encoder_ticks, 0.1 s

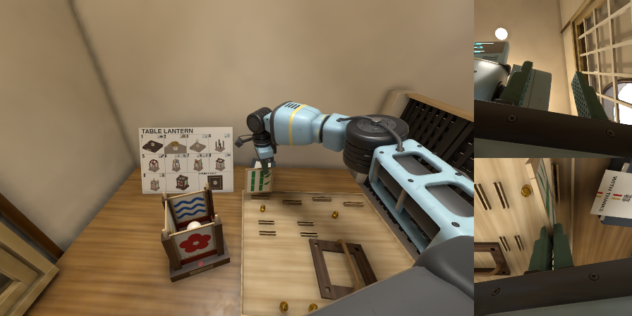R joints 104 27 -107 57 97 -88 -50, 585 -293 1022, -7 -14 -99, 98 -20 -4, 4. L joints -45 -2 2 117 2 88 6, 118 266 1051, 48 5 88, 4 100 -7, 52. Torso joints 513. Base. Camera 103 -26 1455, 78 -25 -57, -30 -95 0
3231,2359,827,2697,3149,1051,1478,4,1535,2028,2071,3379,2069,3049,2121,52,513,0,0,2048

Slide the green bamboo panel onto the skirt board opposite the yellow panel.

3264,2371,848,2793,3139,1032,1395,0,1535,2028,2071,3380,2069,3049,2121,52,512,0,0,2048
